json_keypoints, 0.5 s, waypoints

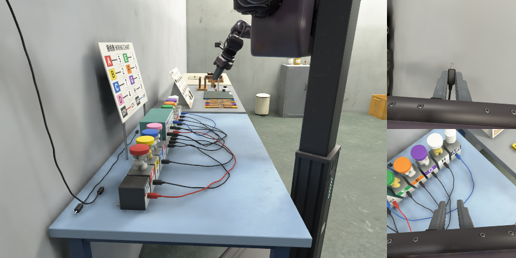R 496 -222 285, 53 0 -85, 0 -100 0, 20. L 251 777 577, 8 99 -14, 97 -4 25, 13. Base. Camera -316 958 462, 60 -73 -31, -77 -63 0
{"right": {"points": [431.6, -222.3, 386.1, 495.6, -202.4, 284.6, 495.8, -242.3, 284.7]}, "left": {"points": [241.5, 658.6, 594.1, 267.1, 776.3, 581.6, 235.1, 777.8, 573.2]}, "base": [0.0, 0.0, 0.000]}

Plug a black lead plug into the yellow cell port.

{"right": {"points": [431.5, -223.3, 385.9, 495.4, -203.3, 284.4, 495.6, -243.2, 284.5]}, "left": {"points": [240.0, 657.8, 594.7, 259.3, 775.8, 580.5, 240.0, 776.7, 575.4]}, "base": [0.2, 0.0, 0.000]}
